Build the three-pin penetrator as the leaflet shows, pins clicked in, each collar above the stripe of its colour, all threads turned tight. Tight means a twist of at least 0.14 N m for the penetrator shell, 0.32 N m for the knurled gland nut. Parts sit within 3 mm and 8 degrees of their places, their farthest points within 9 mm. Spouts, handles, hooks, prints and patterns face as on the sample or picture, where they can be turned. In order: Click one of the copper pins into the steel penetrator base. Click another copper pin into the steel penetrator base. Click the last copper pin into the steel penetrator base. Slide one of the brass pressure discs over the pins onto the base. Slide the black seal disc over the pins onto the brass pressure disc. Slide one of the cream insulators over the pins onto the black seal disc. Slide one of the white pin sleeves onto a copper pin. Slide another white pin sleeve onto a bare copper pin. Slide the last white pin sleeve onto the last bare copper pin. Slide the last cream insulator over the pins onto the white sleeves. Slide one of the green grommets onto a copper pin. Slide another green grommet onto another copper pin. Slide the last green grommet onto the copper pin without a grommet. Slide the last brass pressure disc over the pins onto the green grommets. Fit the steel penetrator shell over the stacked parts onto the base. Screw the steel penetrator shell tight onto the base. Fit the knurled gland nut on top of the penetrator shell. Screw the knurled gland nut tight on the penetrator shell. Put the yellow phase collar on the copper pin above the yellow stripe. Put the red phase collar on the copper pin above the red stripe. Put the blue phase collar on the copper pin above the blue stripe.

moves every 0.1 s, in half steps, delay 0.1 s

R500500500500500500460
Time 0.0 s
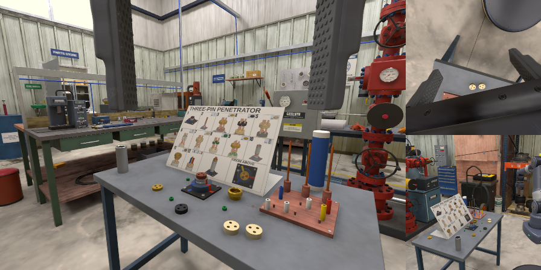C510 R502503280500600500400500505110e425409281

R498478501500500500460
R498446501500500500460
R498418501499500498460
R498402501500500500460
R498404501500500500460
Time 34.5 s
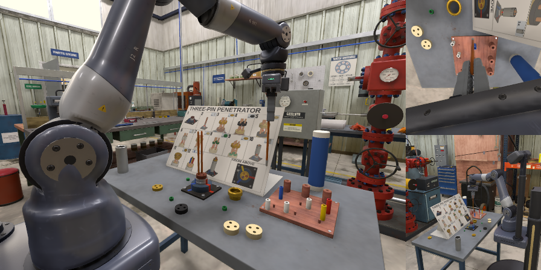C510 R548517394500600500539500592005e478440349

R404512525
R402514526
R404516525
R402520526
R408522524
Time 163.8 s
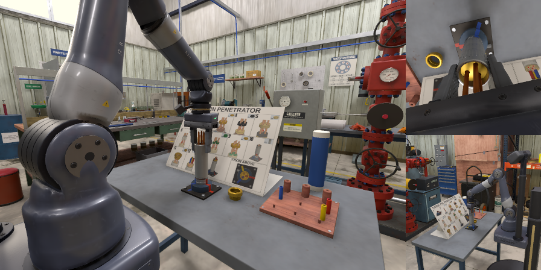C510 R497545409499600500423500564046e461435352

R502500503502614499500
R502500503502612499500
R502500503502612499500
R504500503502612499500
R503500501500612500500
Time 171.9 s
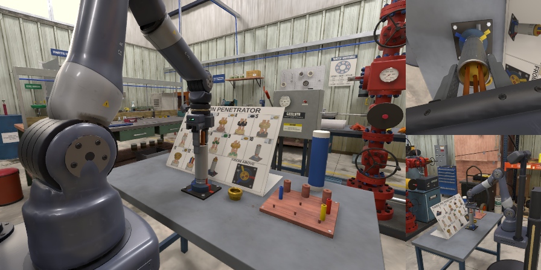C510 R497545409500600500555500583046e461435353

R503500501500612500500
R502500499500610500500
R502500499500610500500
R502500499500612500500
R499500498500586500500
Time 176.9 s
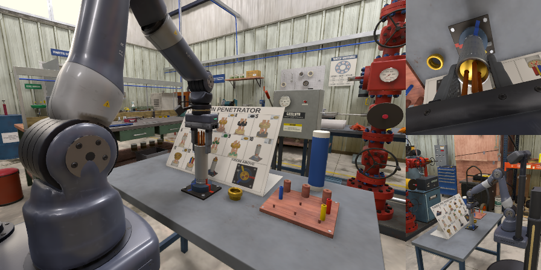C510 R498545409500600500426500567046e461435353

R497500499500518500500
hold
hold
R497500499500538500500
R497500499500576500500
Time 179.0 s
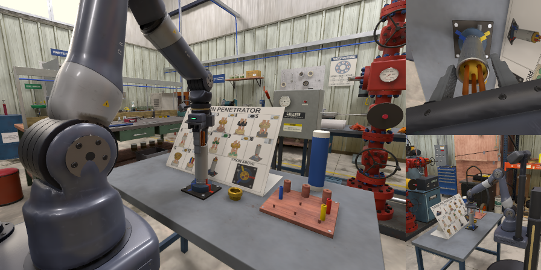C510 R498544410500600500535500594056e460435352

R507454496500496500500
R518454492500490500500
R533472486500480500500
R547500478499470498500
R558530472499466498500
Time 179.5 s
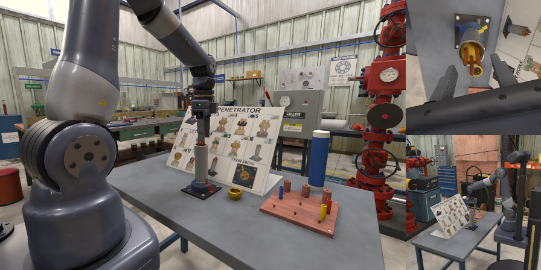C510 R501534408500600501527499596056e458433347

R559552471500464500500
R559568471500462500500
R555578471500462500500
R551584472500464500505
R546588472499466498500
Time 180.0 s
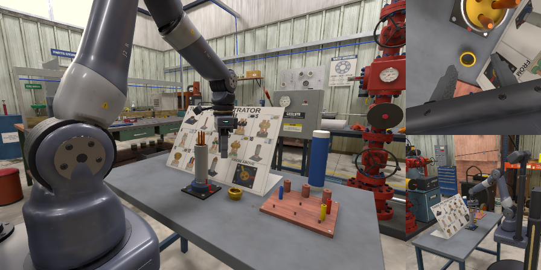C510 R517548401500600501493499600056e470437353

R536580478499472498500
R523566484500480500500
R513542490500490500500
R504516495
hold
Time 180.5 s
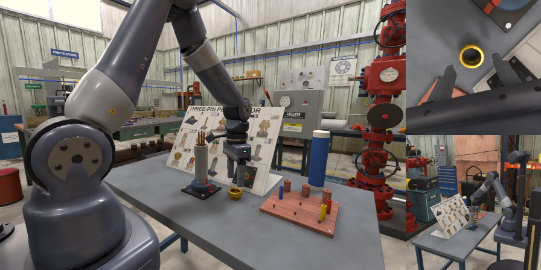C510 R526568396499600500471500596061e483445360

R499498498
hold
R499514498
R498538497500498500500
R498546497
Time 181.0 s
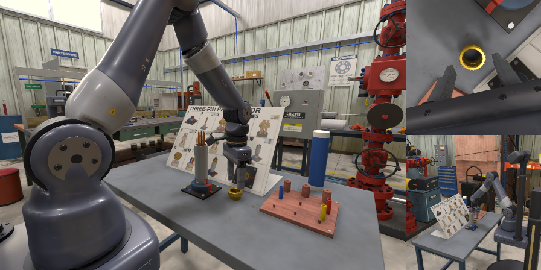C510 R526570395500600500471500596061e484446360

R498534497
R499518498
hold
hold
R500498500500500500479
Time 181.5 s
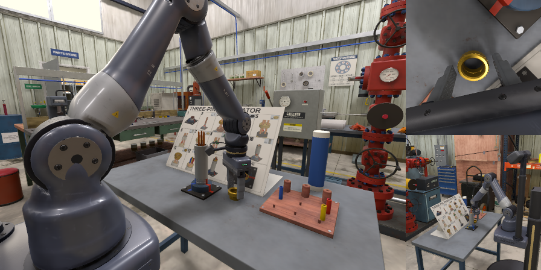C510 R525577395500600500471500596061e487449363

hold
hold
hold
hold
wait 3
R499490498
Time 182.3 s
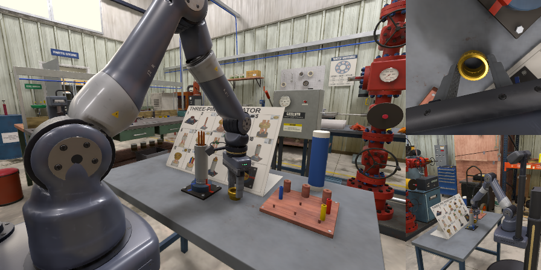C510 R525577395500600500471500596046e487449363

R499476498
R496448500500496500500
R489420501500490500500
R481404504500484500500
R476396507500478500500
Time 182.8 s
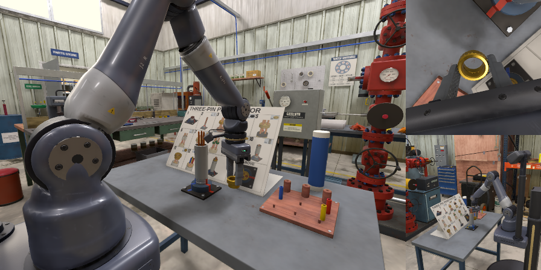C510 R524567395500600500467500594046e482444359

R473396509500472500500
R468398509499468503500
R466400512499466503500
R464404513500464500500
R461416517500464500500
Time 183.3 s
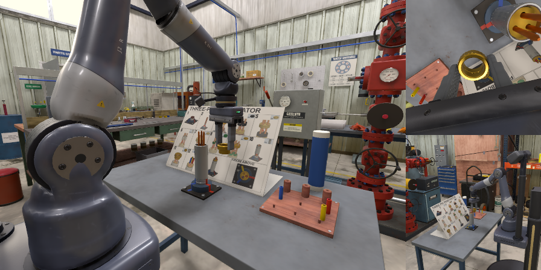C510 R517539398499600500443500582046e466435348

R461426517500464500500
R462440522500464500500
R458450524500462500500
R457468526501464502500
R458486528501468502500
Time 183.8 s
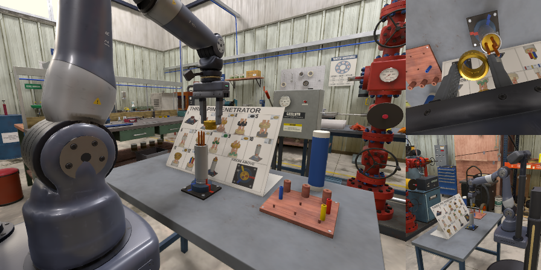C510 R505520404500600500416500555046e456432342

R465500524502474499500
R474508519502480499500
R487508510
hold
hold
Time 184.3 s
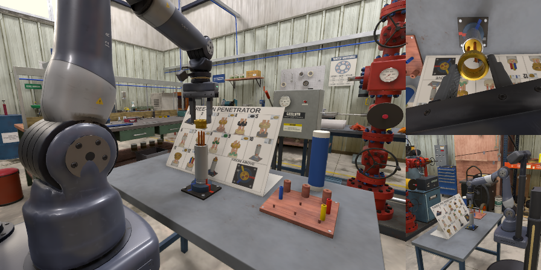C510 R498520410500600500408500539046e454432343

R501498497500500500500
R501504497
R501530497
R501556497
R501560497
R499548498500498500500
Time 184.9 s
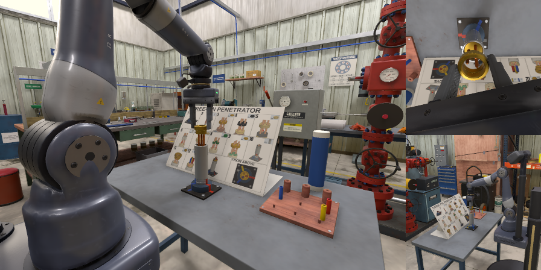C510 R498527409500600500408500539046e456432345

R499528498500484500500
R500514500500472500500
R502508499500480500500
R499508498
R499504498
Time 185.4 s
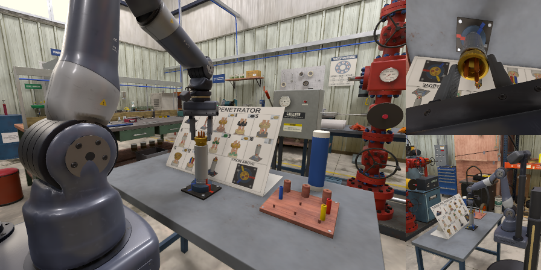C510 R498535409500600500404500526046e458433348

hold
hold
R500500500500544500500
R500500500500590500500
R500500500502606499500
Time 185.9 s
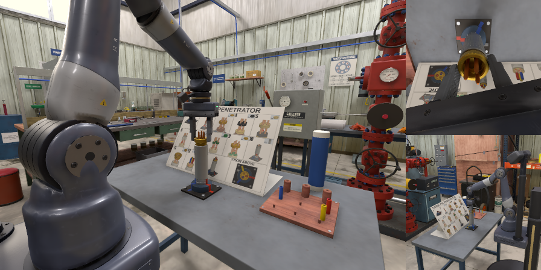C510 R498536409500600500412500547046e458433348

R500500500502606499500
R500500500500608500500
R502500499502608499500
R502500499502608499500
R500500500502608499500
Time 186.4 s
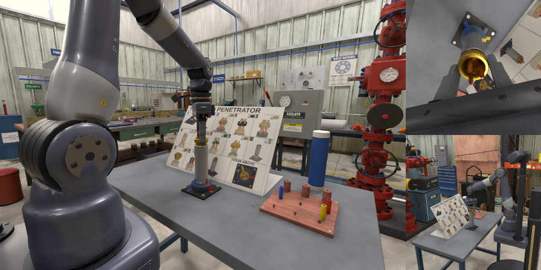C510 R498536409500600500493500600046e458433348

R500500500502608499500
R500500500502606499500
R500500500502608499500
R502498499502608499500
R502498499502608499500
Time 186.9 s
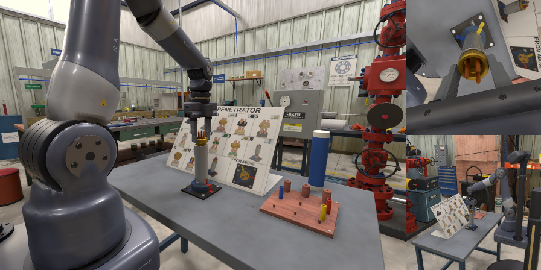C510 R498536409500600499581500558046e458434349

R502498499502606499500
R500498500502606499500
R500498500502600499500
R502498499502564499500
R502498499501522497500
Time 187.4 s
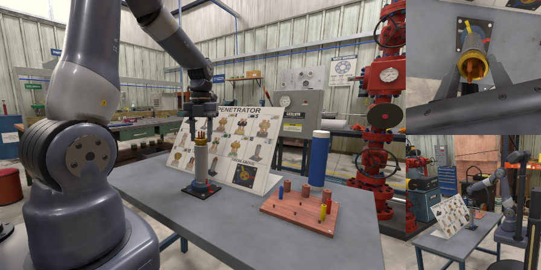C510 R498536409500600499595500468046e458434349

hold
hold
R502500499501500497510
hold
hold
R499498498
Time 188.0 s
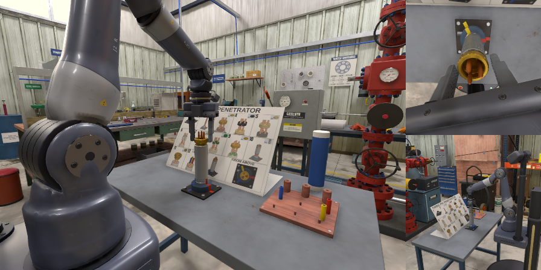C510 R498536409500600500593500464056e458434349

R499498498500492500500
R499500498500454500500
R501500497500412500500
R501500497500392500500
R500498500500388500500
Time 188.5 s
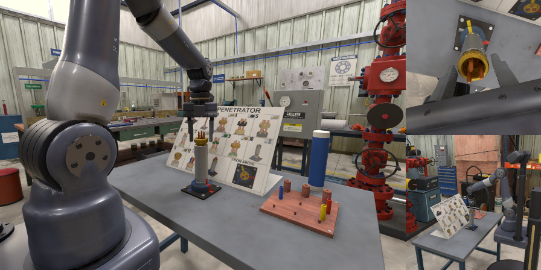C510 R498536409501600500600499497056e458433348

R500498500500390500500
R499500498500390500500
R499500498500388500500
R500500500500388500500
R502498499500388500500
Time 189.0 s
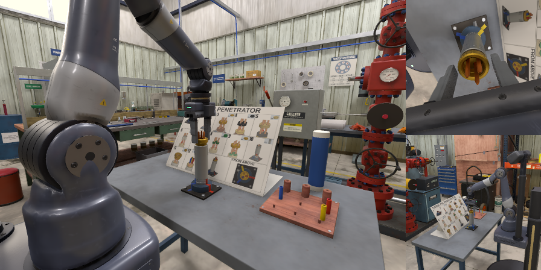C510 R498536409500600500553499585056e458433348

R501498497500392500500
R499500498499390498500
R500500500499390498500
R500500500500388500500
R501498497498390501500
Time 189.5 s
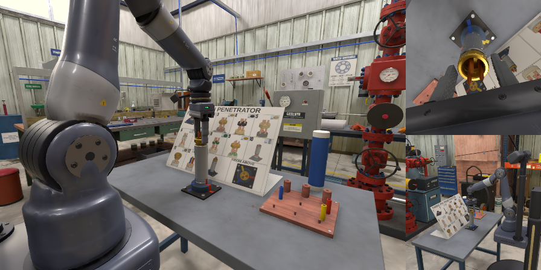C510 R498536409500600500453500588056e458433348

R501498497500390500500
R500500500500388500500
R499500498500390500500
R499500498499388498500
R501498497499390498500
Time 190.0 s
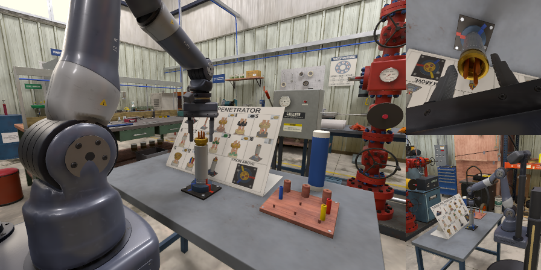C510 R498536409499600500400499503056e458434348

R500498500500388500500
R500500500500388500500
R501500497500388500500
R501500497500390500500
R501498497500392500500
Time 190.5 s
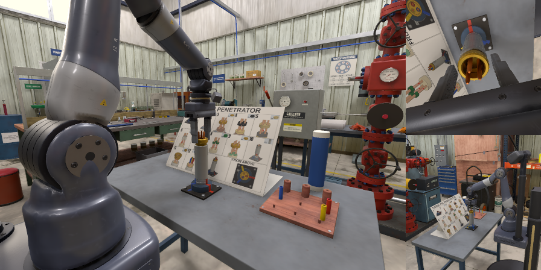C510 R498536409500600500448500415056e458434348

R500498500499390498500
R500498500499390498500
R500500500500388500500
R501500497500396500500
R501500497500434500500
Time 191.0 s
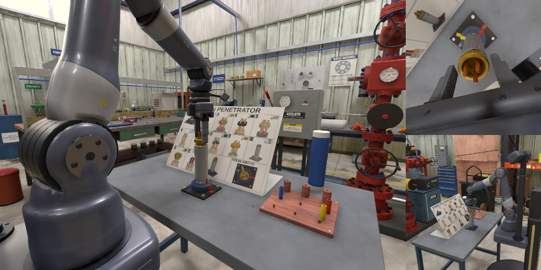C510 R498536409500600500546500411056e458434348

R499498498500478500500
hold
R500500500500500500482
R502500499
hold
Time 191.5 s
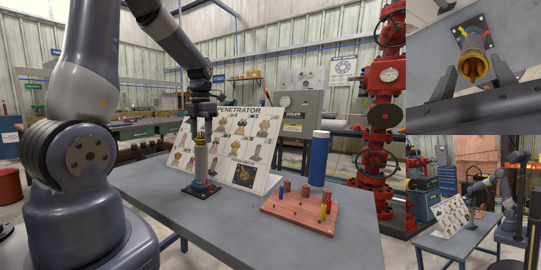C510 R498536409500600500570500429055e458433348

hold
R499498498500508500500
R499498498500548500492
R499498498500588500500
R499498498500606500500
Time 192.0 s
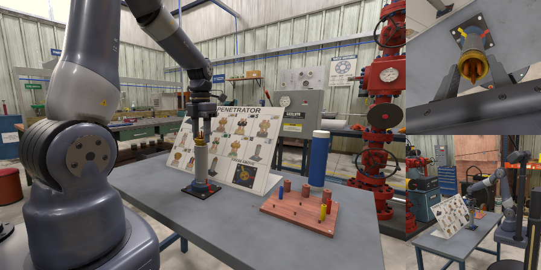C510 R498536409500600499558499419046e458434349

R499498498500612500500
R499498498500612500500
R499498498502612499500
R499498498502610499500
R500498500502610499500
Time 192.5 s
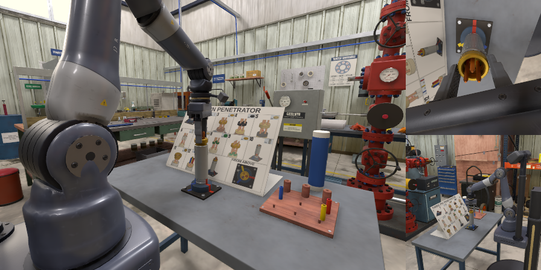C510 R498536409500600499461499408046e458434349

R500498500502610499500
R500498500502612499500
R500498500502612499500
R500498500502612499500
R500498500502612499500
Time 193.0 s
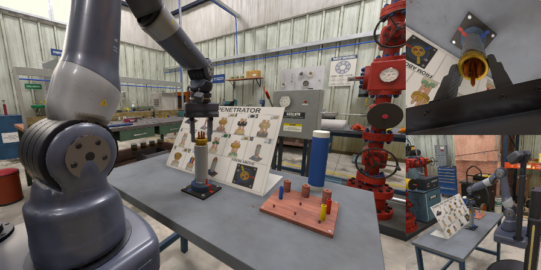C510 R498536409499600499401499487046e458434349

R500498500502610499500
R500498500502610499500
R500498500502612499500
R502498499501612497500
R502498499499610498500
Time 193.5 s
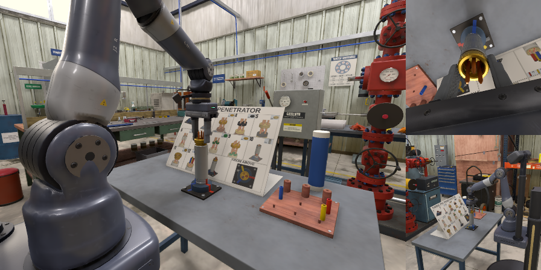C510 R498536409499600500439499579046e458434348

R502498499500610500500
R502498499500612500500
R502498499500612500500
R502498499500612500500
R502498499500610500500
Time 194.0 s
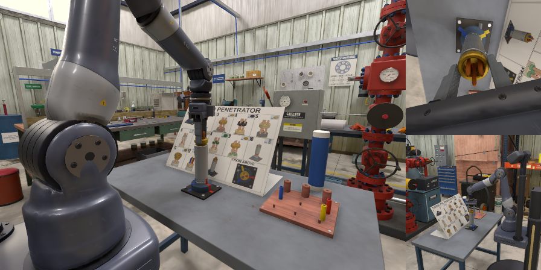C510 R498536409500600500538500592046e458434348

R502498499500610500500
R502498499500612500500
R501498497500612500500
R501498497500612500500
R501498497500604500500
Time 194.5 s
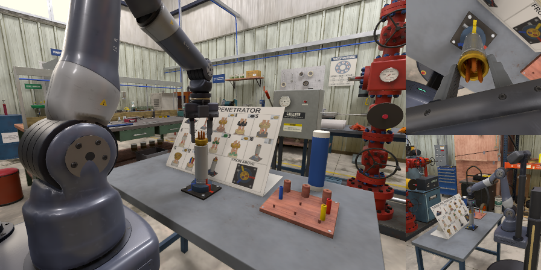C510 R498536409500600500599500514046e458434349

R501498497500564500500
R501498497500524500500
hold
hold
R501498497500500500511
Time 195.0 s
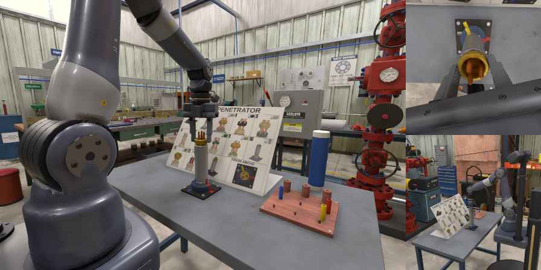C510 R498536409500600500593500464046e458434349

hold
hold
hold
R500500500500492500500
R500500500500452500500
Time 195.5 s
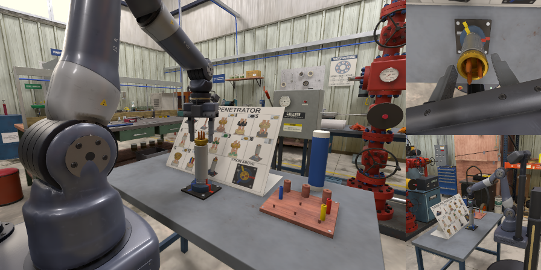C510 R498536409500600500593500464057e458434349

R500498500500412500500
R499498498500394500500
R499500498500388500500
R499500498500390500500
R500500500500390500500
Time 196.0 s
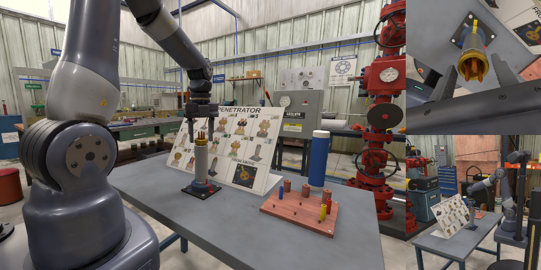C510 R498536409500600500592500539057e458434348

R502498499500388500500
R502498499500388500500
R499498498500388500500
R499500498500390500500
R499500498500390500500
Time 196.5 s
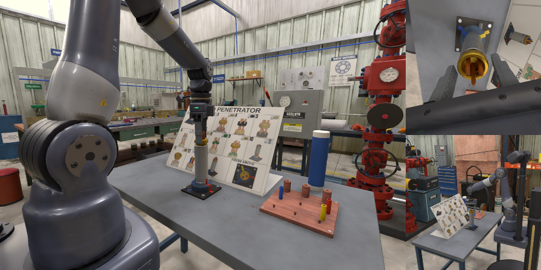C510 R498536409500600500513500599057e458433348

R502500499500388500500
R502500499500388500500
R499500498500390500500
R499498498499388498500
R499498498499388498500
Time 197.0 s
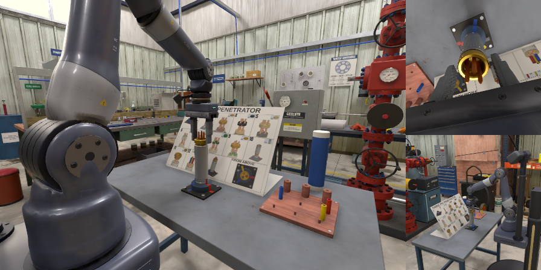C510 R498536409500600501421499561057e458434348

R500498500500390500500
R502500499500390500500
R501500497500390500500
R499500498500390500500
R499498498499390498500
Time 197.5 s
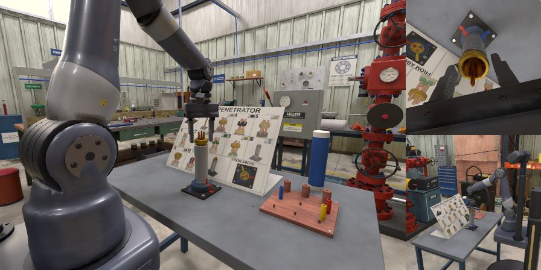C510 R498536409500600500407500462057e458434348

R502498499499390498500
R502500499500388500500
R501500497500388500500
R499498498500390500500
R499498498500390500500
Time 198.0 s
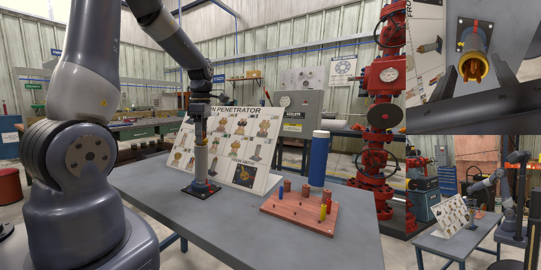C510 R498536409500600500486500401057e458434349

R500500500500390500500
R500500500499396498500
R500500500500434500500
hold
R501498497500498500500
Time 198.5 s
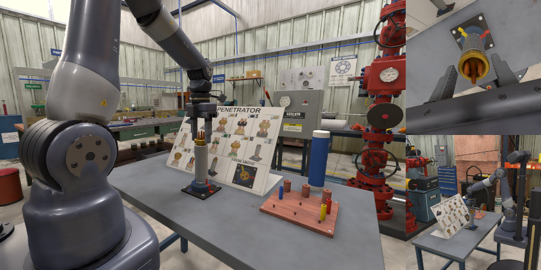C510 R498536409500600500569500428057e458434349

R501498497500500500481
hold
hold
hold
R500500500500508500500
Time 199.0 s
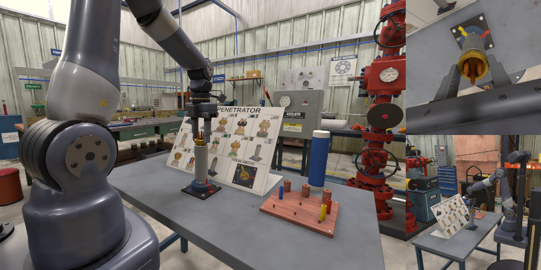C510 R498536409500600500570500429046e458434349

R500500500500546500500
R501500497500588500500
R501500497500608500500
R499500498500610500500
R500500500500612500500
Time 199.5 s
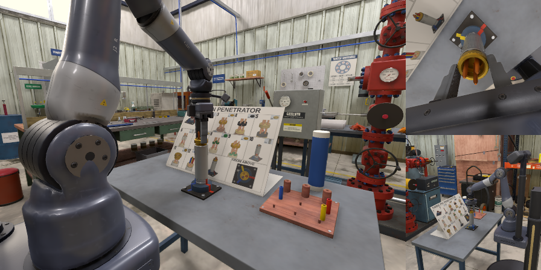C510 R498536409500600500533500406045e458434349

R500500500500612500500
R500500500500610500500
R500500500500612500500
R500500500500610500500
R500500500500612500500
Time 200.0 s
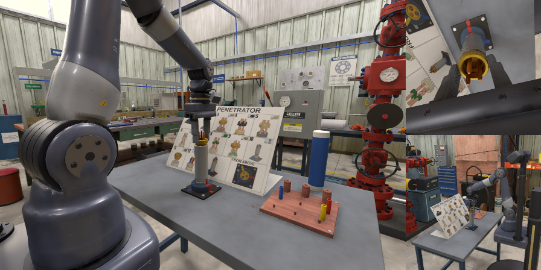C510 R498536409499600500427499432045e458434349

R500500500500612500500
R500500500500610500500
R500500500502612499500
R500500500502612499500
R500500500500610500500
